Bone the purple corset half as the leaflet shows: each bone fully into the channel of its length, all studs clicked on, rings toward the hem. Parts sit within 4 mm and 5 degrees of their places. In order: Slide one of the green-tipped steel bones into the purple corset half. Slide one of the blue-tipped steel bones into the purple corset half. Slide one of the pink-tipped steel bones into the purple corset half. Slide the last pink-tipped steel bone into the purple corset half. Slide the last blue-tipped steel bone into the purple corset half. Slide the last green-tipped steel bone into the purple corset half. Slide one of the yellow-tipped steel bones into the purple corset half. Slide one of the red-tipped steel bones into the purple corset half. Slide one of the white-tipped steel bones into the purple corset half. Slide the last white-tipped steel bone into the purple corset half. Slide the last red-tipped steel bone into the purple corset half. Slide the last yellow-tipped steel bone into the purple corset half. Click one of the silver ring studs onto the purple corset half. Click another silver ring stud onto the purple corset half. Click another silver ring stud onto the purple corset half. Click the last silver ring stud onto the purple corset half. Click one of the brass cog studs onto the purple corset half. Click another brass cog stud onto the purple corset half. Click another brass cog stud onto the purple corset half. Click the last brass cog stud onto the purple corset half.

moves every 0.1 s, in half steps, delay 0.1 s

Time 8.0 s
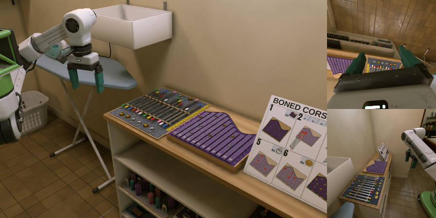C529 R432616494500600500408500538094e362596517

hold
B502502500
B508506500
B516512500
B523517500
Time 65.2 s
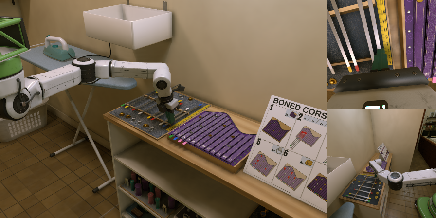C529 R507686550516597518572500431000e416619547

hold
R501500498
R499488497e499484502
R495476492500500500515e492480505
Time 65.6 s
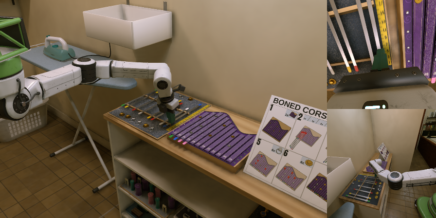C529 R507686550516597517572500431000e416619547

R480474480e482482510
R464484468500498500500e473490513
R455488462e466488516
R456490461499498502500e470486514
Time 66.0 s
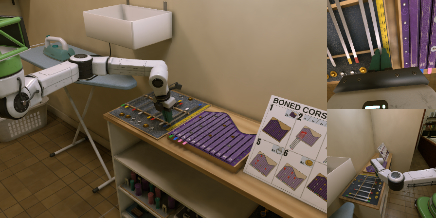C529 R502682545517597518573500431011e413615549

R461492464499498502500e474490512
R470490472
R482496484500498500500
hold
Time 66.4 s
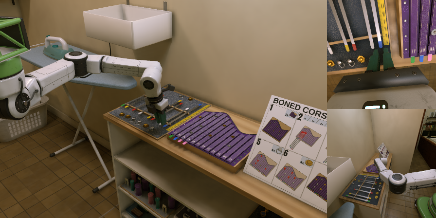C529 R495680538516597518574500432015e407613552

hold
hold
hold
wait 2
R508514510
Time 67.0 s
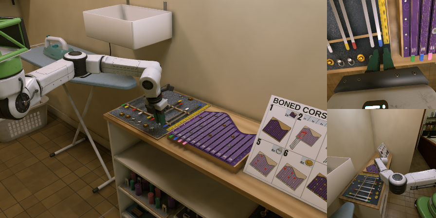C529 R495680538516597518574500433015e407613552

R515530517500502500500
R513536513
R507532507
R502524504
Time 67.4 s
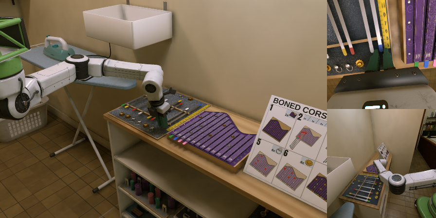C529 R497687541516597518573500432015e408617551

R500516500
hold
hold
hold
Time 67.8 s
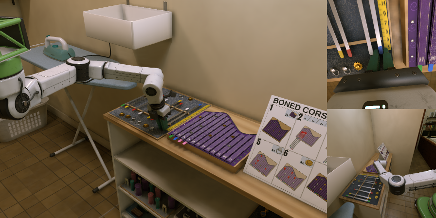C529 R497689541516597518573500432015e409619551

R500500500500500500485
hold
hold
R500498500
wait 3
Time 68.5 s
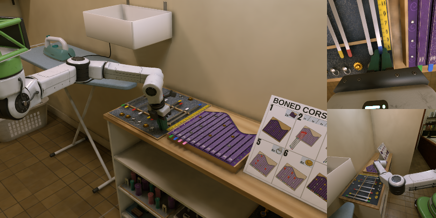C529 R497689541516597518573500432010e409619551

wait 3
R500478500
R500458500
R500448500
R500454500e499472502
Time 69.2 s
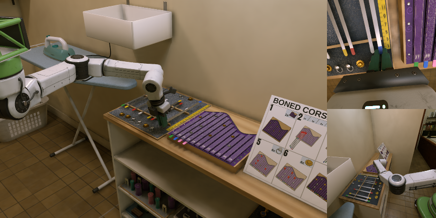C529 R497683541516597518573500432010e408617551

R500470500e500478504
Re500492500
hold
hold
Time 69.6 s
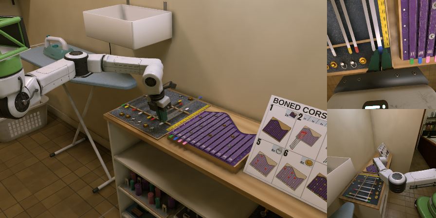C529 R497678541516597518573500432010e408613551

hold
hold
R494498480
R488498455
R484496428
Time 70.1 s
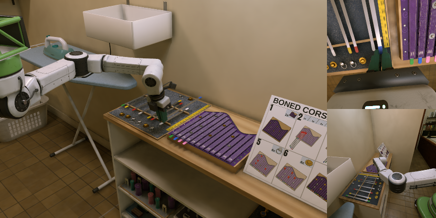C529 R497678539516597518573500432010e408613551

R480496409e516490494
R475496397e521486492
R475498394e527492491
R475498394e535496486
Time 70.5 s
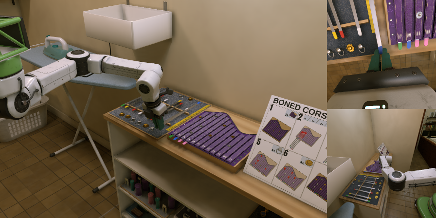C529 R492678519517597518573500432010e412611549

R475498394499502502500e541496481
R475496394
R475496394
R475496394497500501500
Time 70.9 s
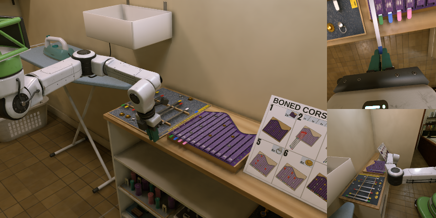C529 R487677497516597518573500432010e422611545

R475498394e557504463
R475498394e563498457
R476496392
R475496394499502502500
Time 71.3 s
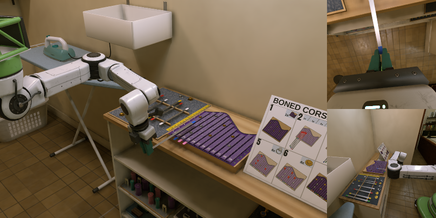C529 R481677474516597517573500432010e434611535

R476496395
R478502403
R480510416e553508434
R487528446
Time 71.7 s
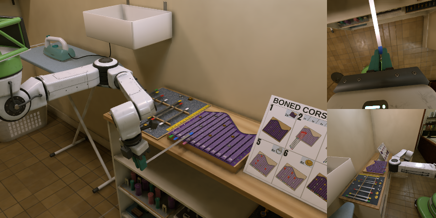C529 R477676456515597516572500431010e445613525

R494540475
R499538494
R498526499
R500512500
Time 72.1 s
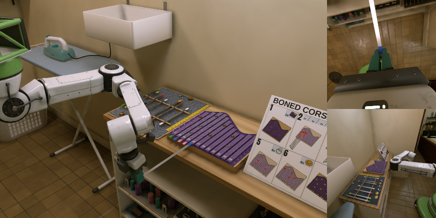C529 R475683448515598516572500431010e449617519

hold
hold
hold
R502500501
R502500504
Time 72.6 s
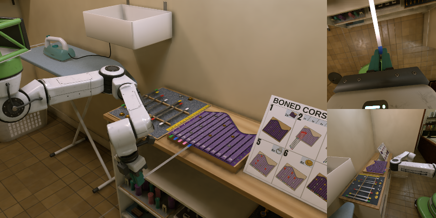C529 R475685448516597516572500431010e449618519

R506500506
R510498511
R515498514
R515500517
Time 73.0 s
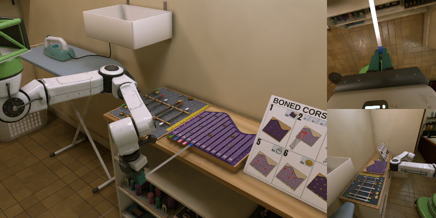C529 R477685450515597516572500431010e448618520

R510500511
hold
hold
hold
R511500512
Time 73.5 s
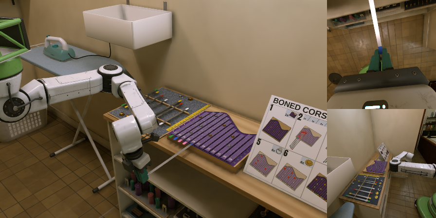C529 R479685452515597516572500431010e447618521

R527498529
R546498548e483490520
R557498560e478486527
R566500568
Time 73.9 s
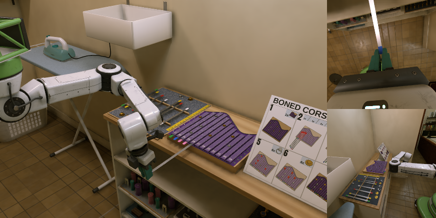C529 R484685457515598516572500431010e445617524

R568500572
R570498573
R569500574
R569500574501500498500e493494507
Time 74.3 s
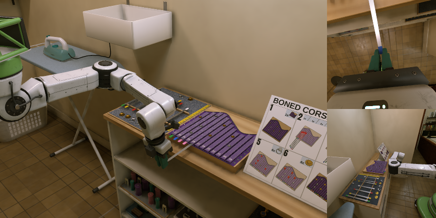C529 R500685474515598516572500431010e440617529

R568498572
R568498569
R563500566
R551498551
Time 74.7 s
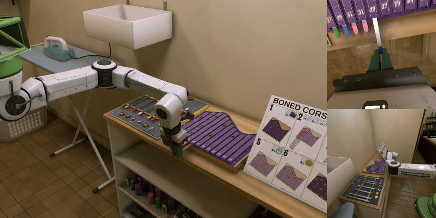C529 R514685489515598516572500431010e440617529

R535498534
R522500521
R512500515
R506498506
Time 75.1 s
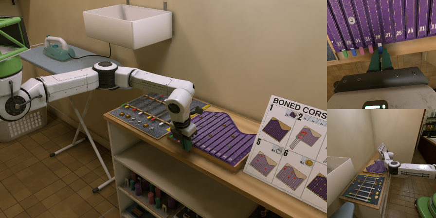C529 R521685496515598516572500431010e441617528

R502498501500500500510
R502498501500500500505
hold
hold
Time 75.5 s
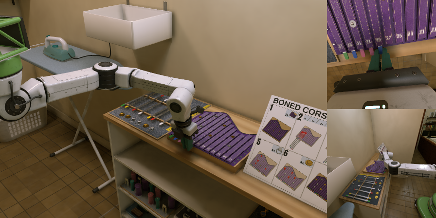C529 R521685497515598516572500431010e441617528

hold
hold
R498500499
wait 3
R500478500e503482499
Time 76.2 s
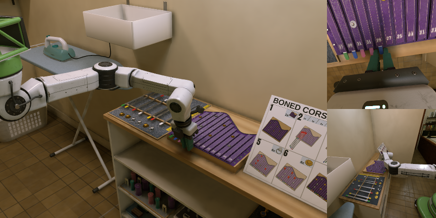C529 R521685497515598516572500431015e441617528

R495458504e496472507
R477454526e477468526
R455464552
R441478571
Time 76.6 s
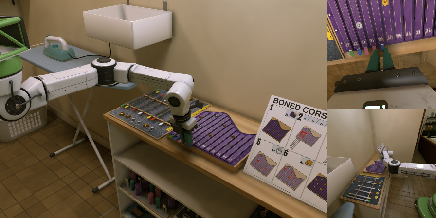C529 R520679499515597516572500431015e439613531

R434492579
R429500583500500500500
R429500583e415494555
R429500583e414492550
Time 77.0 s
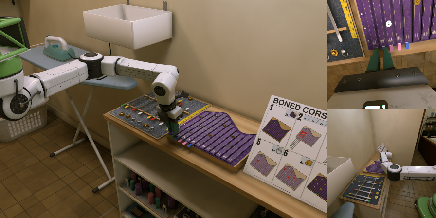C529 R504676517516597516572499431015e419611546

R429500583502500501500e414496543
R429500583e413500537
R429498583e411498532
R428500584e412498527
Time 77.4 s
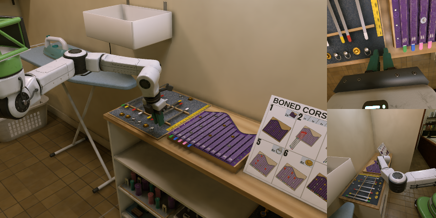C529 R491676532516597517572500431015e405611552

R429500583e413498521
R430500584500500500500e414502516
R430498584e417500511
R429498583e419500508
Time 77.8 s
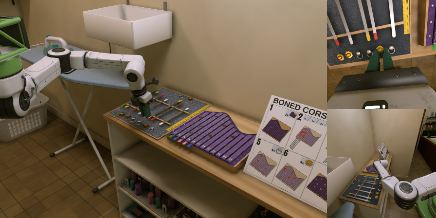C529 R476676550516597517572500431015e386610557

R429498583e420504504
R429500583e427504499
R429500583e428502497
R429500583e435502494
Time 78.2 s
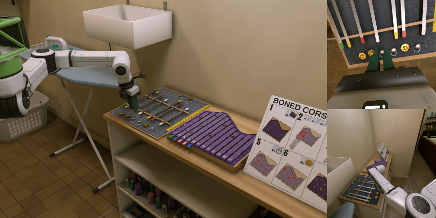C529 R461676568516597517572500431015e370611558

R430500584e436506493
R433502580e446506492
R438504572
R456516550
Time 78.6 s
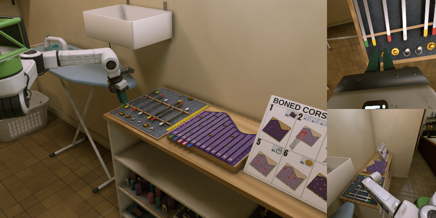C529 R447676585516597517572500431015e357612556

R478524527
R492520509
hold
hold
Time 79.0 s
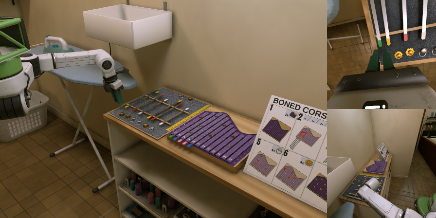C529 R441680592516597517572500431015e353615555

hold
R500498500
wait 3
R508516510
R515530517
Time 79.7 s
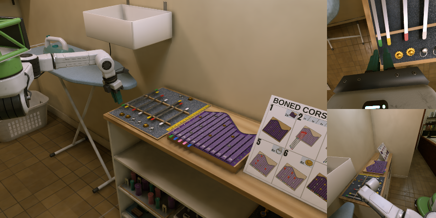C529 R440680592516597517572500431015e354616555

R513538513
R507532507501500498500
R502524504
R502514501
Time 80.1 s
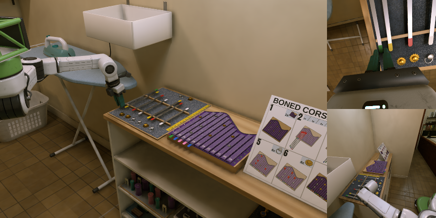C529 R443687595516597517572500431015e356620556

hold
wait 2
R498500499500500500485
hold
hold
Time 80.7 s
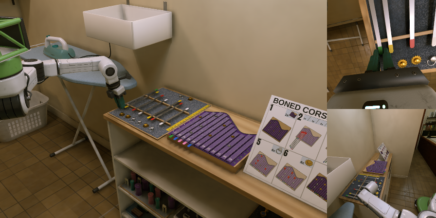C529 R443689595517597517572500431015e357621556

R500498500
hold
hold
hold
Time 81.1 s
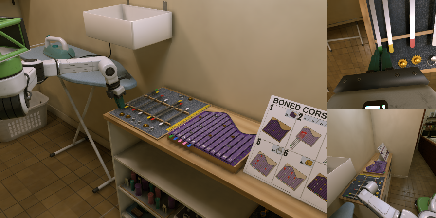C529 R443689595517597517572500431010e356621556

hold
R500478500e497482501
R500458500e501470503
R500448500
R500456500
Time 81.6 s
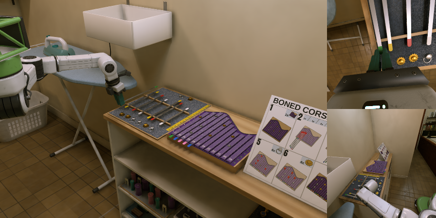C529 R443683595516597517572500431010e356618556

R500470500
hold
hold
hold
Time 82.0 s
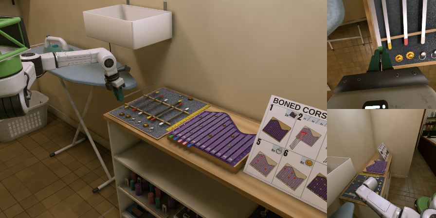C529 R443678595516597517572500431010e356614556

hold
R507500478
R513498454
R519498429
R522498412e502486501
